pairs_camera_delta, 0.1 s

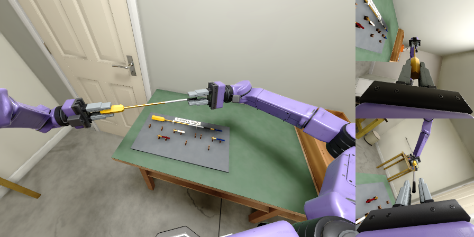R 52 -75 538, -98 15 -14, -5 -85 -52, 24. L -240 -31 497, 98 -15 15, -2 -74 -67, 22. Base. Head -12 47. Camera 638, 0 -68 -73

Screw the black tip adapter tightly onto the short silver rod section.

R: position x=+0 y=+1 z=+0 rotation rx=+7.0 ry=-1.1 rz=+1.0 | L: position x=+0 y=+0 z=+0 rotation rx=-7.0 ry=+1.5 rz=-1.4 grip=-22 | base forward=+0 left=+0 turn_left=+0.0
